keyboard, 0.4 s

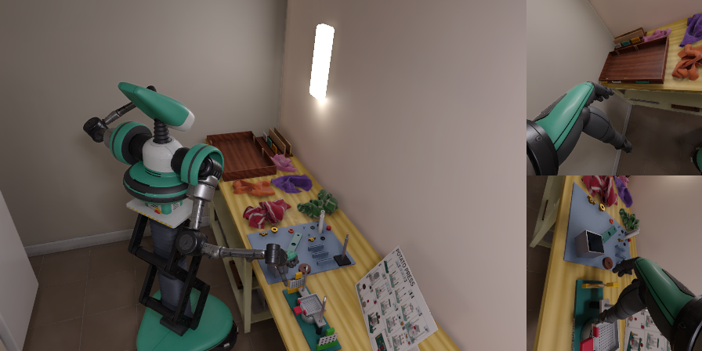R 141 1068 1020, 32 94 -6, 22 -2 97, 87, tips 15 -4 125, 24 97 126, 6 97 126, -10 40 66, -21 39 59. L -469 794 1835, 0 100 0, -50 0 -87, 96, tips 15 12 123, 21 -106 124, 4 -106 125, -13 -107 122, -28 -104 102. Base. Camera 2044, 2 52 86, 100 -4 0

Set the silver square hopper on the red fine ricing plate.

R> a9 f4 w49 i2 e15 j5 x1
